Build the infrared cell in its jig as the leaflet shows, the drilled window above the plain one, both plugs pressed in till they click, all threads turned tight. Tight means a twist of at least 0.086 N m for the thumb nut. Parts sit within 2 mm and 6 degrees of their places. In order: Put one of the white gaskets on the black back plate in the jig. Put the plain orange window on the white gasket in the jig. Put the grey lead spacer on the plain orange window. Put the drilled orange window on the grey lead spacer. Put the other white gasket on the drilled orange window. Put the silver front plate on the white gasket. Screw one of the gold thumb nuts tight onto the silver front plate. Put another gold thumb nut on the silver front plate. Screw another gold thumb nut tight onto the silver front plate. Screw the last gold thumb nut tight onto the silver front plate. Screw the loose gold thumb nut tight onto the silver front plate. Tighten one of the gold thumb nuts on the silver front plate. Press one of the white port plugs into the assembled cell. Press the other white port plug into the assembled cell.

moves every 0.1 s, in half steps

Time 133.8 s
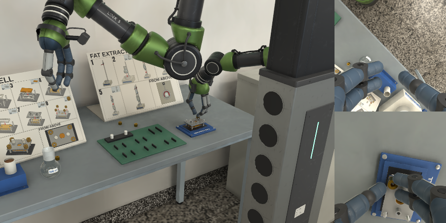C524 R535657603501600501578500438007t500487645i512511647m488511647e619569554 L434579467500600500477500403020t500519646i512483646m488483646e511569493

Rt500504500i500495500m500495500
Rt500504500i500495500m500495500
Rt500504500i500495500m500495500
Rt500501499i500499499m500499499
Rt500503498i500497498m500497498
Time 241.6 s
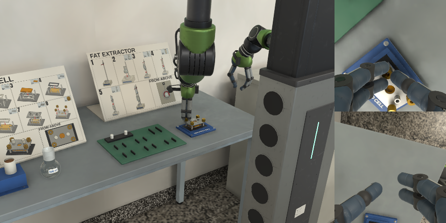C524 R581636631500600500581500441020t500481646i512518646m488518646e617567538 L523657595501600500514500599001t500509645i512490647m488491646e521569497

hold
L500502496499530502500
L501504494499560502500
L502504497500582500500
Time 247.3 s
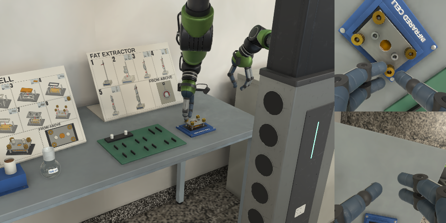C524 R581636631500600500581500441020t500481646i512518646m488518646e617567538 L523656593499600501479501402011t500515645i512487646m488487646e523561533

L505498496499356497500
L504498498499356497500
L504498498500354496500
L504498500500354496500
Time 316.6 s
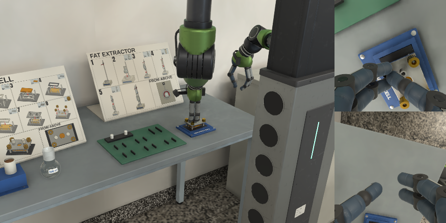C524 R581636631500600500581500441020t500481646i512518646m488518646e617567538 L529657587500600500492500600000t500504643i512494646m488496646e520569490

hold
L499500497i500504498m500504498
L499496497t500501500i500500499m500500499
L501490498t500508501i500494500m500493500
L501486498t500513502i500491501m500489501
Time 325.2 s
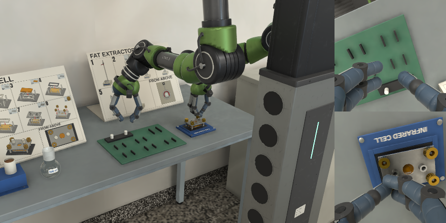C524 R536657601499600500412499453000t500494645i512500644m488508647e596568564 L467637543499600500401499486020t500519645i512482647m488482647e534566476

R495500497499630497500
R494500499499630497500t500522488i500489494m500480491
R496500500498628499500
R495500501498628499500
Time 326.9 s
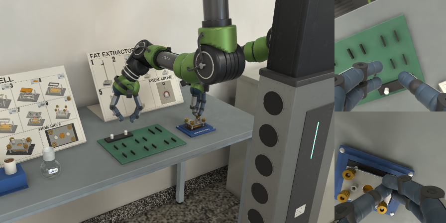C524 R534657603500600500549500587000t500494645i512499644m488508647e603569566 L467637543499600500401500486020t500519645i512482647m488482647e534566476

hold
R501498498t500515491i500496497m500486493
R501494498t500501498i500508501m500498498
R501490498t500490500i500515502m500507499
R500486500t500489501i500515502m500508499
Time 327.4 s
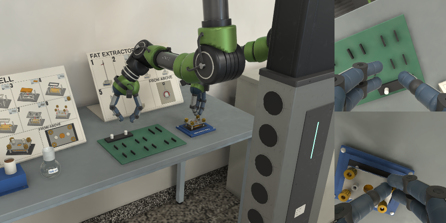C524 R534656603500600500549500587002t500490644i512508645m488510646e603569565 L467637543499600500401500486020t500519645i512482647m488482647e534566476

R501488498500490500500i500511502m500508500
R500494496500478500500m500504501
R499498495500456500500
R498500492500438500500
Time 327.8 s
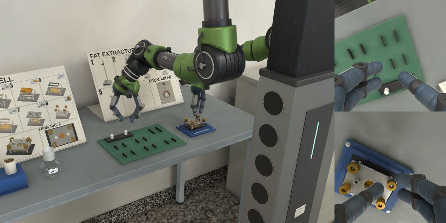C524 R534655603500600500534500594015t500483645i512515646m488516647e602568566 L468637543499600500401499486020t500519645i512482647m488482647e534566476

R497498489500412500500
R498498487500394500500
R498498485500378500500
R497498482498368499500
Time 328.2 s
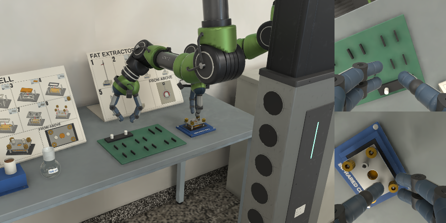C524 R533655601499600501472499596016t500483645i512516646m488516647e595567570 L467637543499600500401499486020t500519645i512482647m488482647e534566476

R495498481499364497500
R497498482499362497500
R497498482501362498500
R497498482500362500500
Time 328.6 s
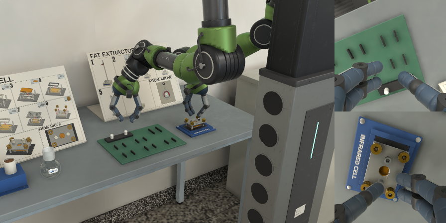C524 R532655598499600500416499554016t500483645i512516646m488516647e588566570 L467637543499600500401500486020t500519645i512482647m488482647e534566476

R497498482500362500500
R499498483500362500500
R497498482501362498500
R499500483501360498500
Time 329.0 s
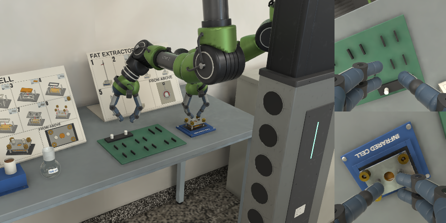C524 R531655595500600500406499465016t500483645i512516646m488516647e591567565 L467637543500600500401500486020t500519645i512482647m488482647e534566476

R499500483501360498500
R499500483500362500500
R499498483502362501500
R499498483501362503500
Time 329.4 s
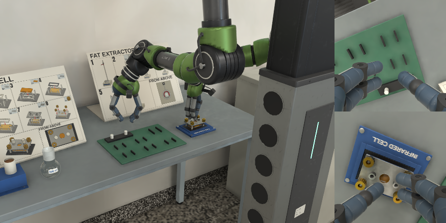C524 R530655592501600499463500407016t500483645i512516646m488516647e601569560 L467637543500600500401500486020t500519645i512482647m488482647e534566476

R499498483501362503500
R499500483501362503500
R499500483501366503500
R498500485501374503500
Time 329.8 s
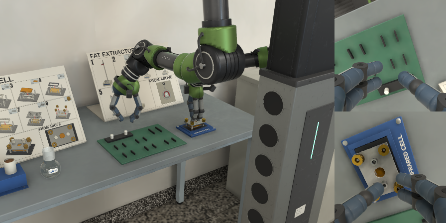C524 R530655589501600500542499409016t500483645i512516646m488516647e615569557 L467637543500600500401500486020t500519645i512482647m488482647e534566476

R498498487501390503500
R497498489500410504500
R497498493500434504500
R499500495498454503500
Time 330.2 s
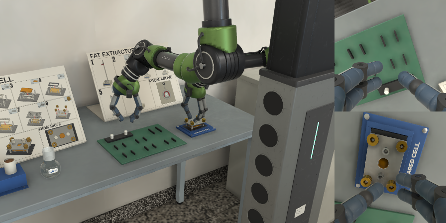C524 R529655588500600500581500442016t500483645i512516646m488516647e621569555 L468637543499600500401500486020t500519645i512482647m488482647e534566476

R499506497499474502500
R501512498
R503512499500496500500
Rt500504500i500497500m500495500
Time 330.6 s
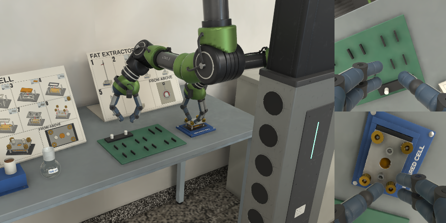C524 R529657587500600500586500449015t500483645i512516646m488516647e621569555 L467637543499600500401500486020t500519645i512482647m488482647e534566476

R501500498i500496500
Rt500505500i500496500m500495500
Rt500505500i500496500m500494500
Rt500505500i500496500m500495500
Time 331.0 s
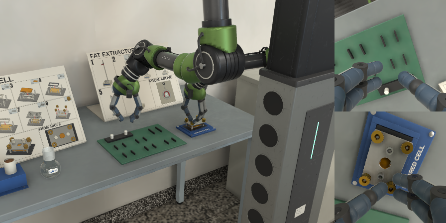C524 R529657587500600500586500449004t500489645i512511646m488510647e621569555 L467637543499600500401500486020t500519645i512482647m488482647e534566476

Rt500505500i500496500m500494500
Rt500505500i500496500
Ri500495500m500495499
Rt500501500i500499500m500497499
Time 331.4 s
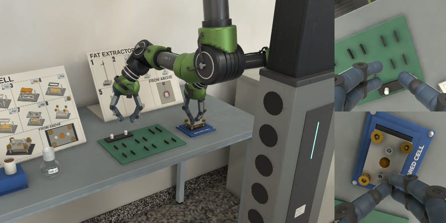C524 R529656587500600500586500449000t500493646i512507646m488508648e621569555 L468637543499600500401499486020t500519645i512482647m488482647e534566476

Rt500509495i500494497m500490495
Rt500517490i500489494m500484492
Rt500523486i500485492m500479489
Rt500517490i500492496m500483492
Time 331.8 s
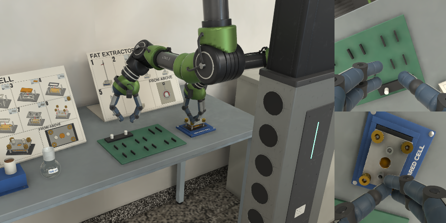C524 R529657587500600500586500449000t500494645i512500643m488508647e621569555 L467637543499600500401500486020t500519645i512482647m488482647e534566476

R503500499500516500500t500511494i500499499m500488495
R504502498500546500500t500510495m500489495
R505502496500574500500
R505502496500596500500t500511494m500488495
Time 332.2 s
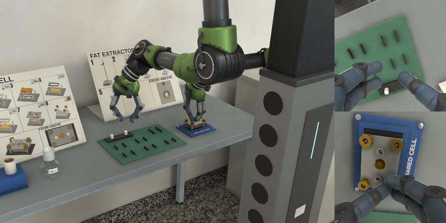C524 R530657587500600499574499432000t500493645i512502644m488508647e620569556 L468637543499600500401499486020t500519645i512482647m488482647e534566476

R506502494502610501500t500514493i500496498m500486494
R504500493503620499500t500516492i500494498m500484493
R504500493503624499500t500518490i500493497m500483492
R502500492501626498500t500520488i500491495m500481490
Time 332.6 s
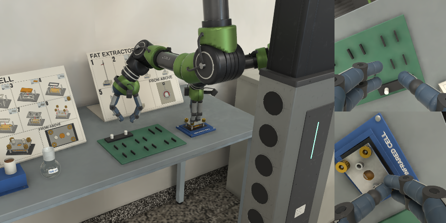C524 R530657586499600499506499400000t500493645i512500643m488508647e613569558 L467637543499600500401499486020t500519645i512482647m488482647e534566476

R502500492501626498500t500522486i500490494m500479489
R500500493499626497500i500491495
R500500493499626497500t500522487
R497500493499626497500
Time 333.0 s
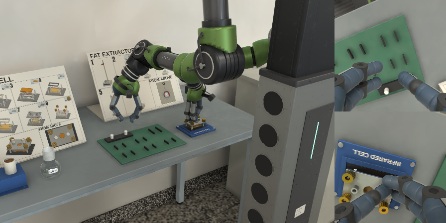C524 R530657585498600500437499423000t500494645i512499642m488508647e600569559 L467637543499600500401499486020t500519645i512482647m488482647e534566476

R497500493499626497500
R496500495499626497500
R495500497499626497500
R495500497499626497500
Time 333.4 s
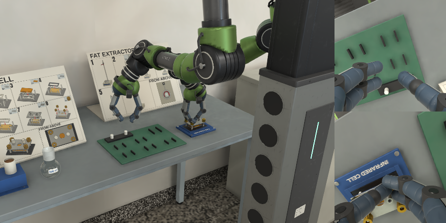C524 R529657584499600501401499486000t500494645i512499642m488508647e590567563 L467637543499600500401500486020t500519645i512482647m488482647e534566476

R494500499498624499500
R496500500498624499500
R495500501496626500500
R496500502497626501500
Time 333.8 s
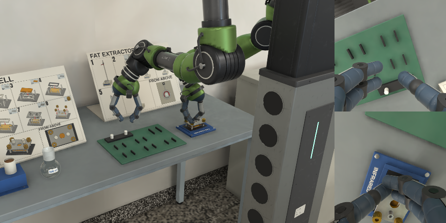C524 R528657585500600501417499556000t500494645i512499642m488508647e587566566 L467637543500600500401500486020t500519645i512482647m488482647e534566476

R496500502497626501500
R498500503497626501500
R497500505497626501500
R500500504497626501500
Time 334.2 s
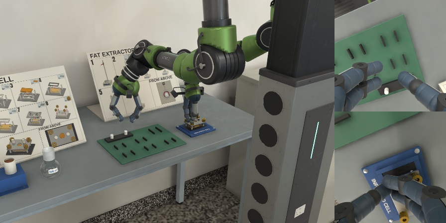C524 R527657586500600501477499597000t500494645i512499642m488508647e593567567 L467637543500600500401500486020t500519645i512482647m488482647e534566476

R501500505499626502500
R501500505499624502500
R504500505499624502500
R504500505499624502500
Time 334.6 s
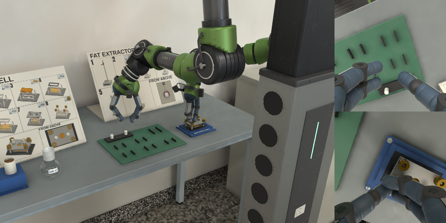C524 R527657587501600500549499587000t500494645i512499642m488508647e603569563 L467637543500600500401500486020t500519645i512482647m488482647e534566476

R507500504501626503500
R508500502501626503500
R508500502501624503500
R509500501501616503500
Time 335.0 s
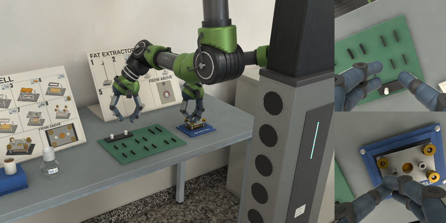C524 R528657587501600499595499531000t500494645i512499642m488509647e614569556 L467637543500600500401500486020t500519645i512482647m488482647e534566476

R509500501502606501500
R506500501503590502500
R504500500503560502500
hold
